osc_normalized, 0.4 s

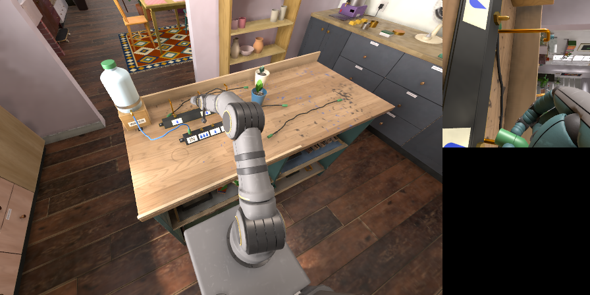R 714 -85 65, 48 -48 -73, 79 60 12, 4, tips 15 25 91, 15 46 92, 6 38 52. Base. Head -25 52. Camera 8 127 632, 56 -26 -79, -42 -91 0

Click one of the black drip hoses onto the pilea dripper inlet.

[0.083, -0.085, 0.011, -0.227, -0.023, 0.038, 1.00, -0.003, -0.019, 0.010, -0.009, 0.015, 0.016, 0.000, 0.000, 0.000, 0.000, 0.000, 0.000, 0.000, 0.000]
